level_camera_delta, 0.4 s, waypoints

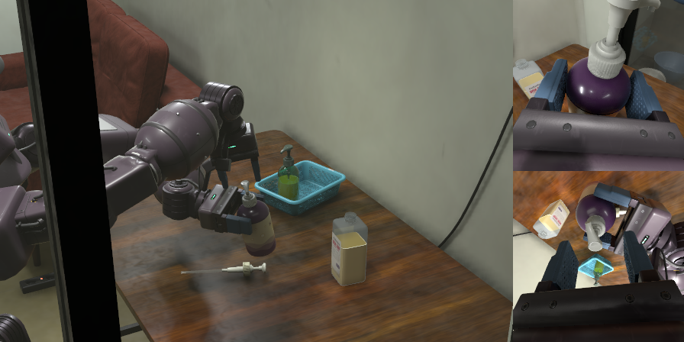R -41 776 1546, 19 97 12, -98 20 -5, 56. L -18 875 1562, 93 0 -38, -37 20 -91, 68. Camera 1115, -1 44 90, 100 1 0

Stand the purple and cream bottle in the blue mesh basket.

R432479463500500500500 L532495575499499501490
